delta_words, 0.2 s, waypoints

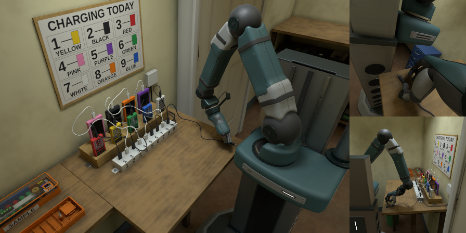R 233 732 834, 38 92 4, 11 0 -99, 13, tips 17 27 106, 17 67 108, 6 43 74. Base. Camera 749, 0 59 81, 100 0 0

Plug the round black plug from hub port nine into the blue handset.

R right 9 down 12 tipnear 1 cw 1 open 1t500500500i500500500m500500500
